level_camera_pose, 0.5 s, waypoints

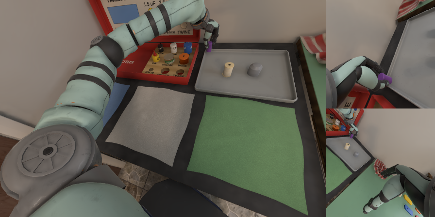R 354 112 51, 0 100 0, 34 0 94, 81, tips 13 -10 103, 18 89 104, 3 90 105. L 131 336 515, 0 100 0, -76 0 -65, 15, tips 13 -26 104, 18 -53 105, 3 -53 105. Base. Head 38 42. Camera 384, -17 83 54, 98 20 0
R588528263500600500534500594081t500500500i500500500m500500500 L533584379500600500424500435015t500500500i500500500m500500500 B500500500 E500500

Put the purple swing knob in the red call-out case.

R588528263500600500535500594081 L530570378500600500424500435000t501485495i499509497m500505498 E501499
